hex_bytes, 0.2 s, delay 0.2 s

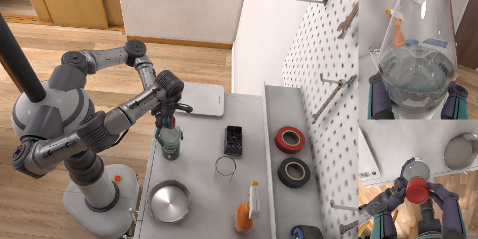R -21 757 518, 0 100 0, -20 0 -98, 26, tips 0 -21 95, 8 16 96, -8 16 96. L -20 870 513, 39 17 -91, -92 0 -39, 60, tips 0 33 96, 8 -38 98, -8 -38 97. Camera 997, 1 82 57, 100 -1 0

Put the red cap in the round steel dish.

800800800800800800DEF8008127E08007ED7E78007F27F9800800800800800800747800800800800800800800800800
